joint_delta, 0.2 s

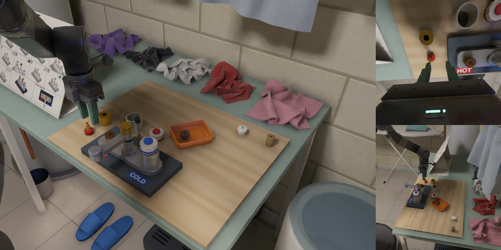R joints -50 55 74 0 51 47, 477 402 85, 0 0 -100, 6 -100 0, 37. Torso joints 484. Base. Camera 119 -284 619, 59 52 -61, 66 -75 1

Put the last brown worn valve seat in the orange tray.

R528462554498485473507 B500500500
